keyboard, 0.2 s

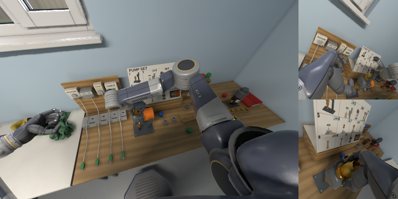R -75 515 356, 0 100 0, 70 0 71, 48, tips 11 16 124, 24 80 125, 6 77 125, -10 43 55, -22 42 51. L -375 387 219, 90 30 31, 33 0 -94, 30, tips 16 -16 107, 16 -78 107, 6 -44 74, -10 -40 66, -22 -39 59. Base. Head -14 49. Camera 787, 0 75 66, 100 0 0

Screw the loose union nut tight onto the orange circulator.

R> x15 thumb -7 -19 6 index 2 10 2 middle 0 10 3
